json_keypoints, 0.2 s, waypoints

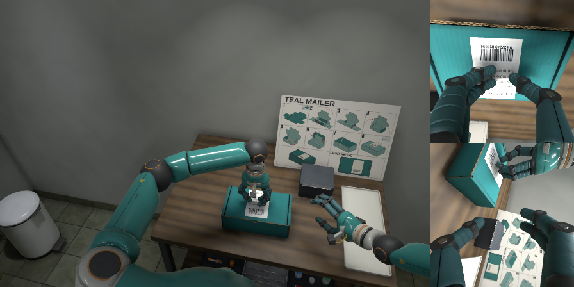R 493 -204 954, 64 69 -34, 22 26 94, 56, tips 0 -37 146, 12 36 146, -12 36 146. L 542 0 895, 4 0 -100, -3 100 0, 19, tips 0 19 145, 12 -17 147, -12 -17 147. Base. Camera -189 -107 1791, 72 23 -65, 26 -96 -6
{"right": {"points": [416.2, -287.5, 994.6, 484.3, -214.2, 918.1, 500.9, -194.5, 989.7], "thumb": [0.0, -37.2, 145.7], "index": [11.5, 36.0, 146.4], "middle": [-11.5, 35.9, 146.4]}, "left": {"points": [536.7, -0.1, 1014.8, 541.3, 19.3, 894.9, 542.6, -19.6, 895.0], "thumb": [0.0, 18.8, 145.2], "index": [11.5, -17.3, 146.8], "middle": [-11.5, -17.0, 146.6]}, "base": [0.0, 0.0, 0.000]}

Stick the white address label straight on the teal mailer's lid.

{"right": {"points": [415.4, -287.1, 994.9, 483.5, -213.9, 918.3, 500.2, -194.1, 990.4], "thumb": [0.0, -37.5, 145.7], "index": [11.5, 36.4, 146.5], "middle": [-11.5, 35.5, 146.4]}, "left": {"points": [499.5, -0.8, 1011.8, 504.2, 18.6, 891.9, 505.4, -20.3, 892.0], "thumb": [0.0, 18.5, 144.8], "index": [11.5, -17.3, 146.9], "middle": [-11.5, -17.2, 147.3]}, "base": [-0.1, 0.2, 0.000]}
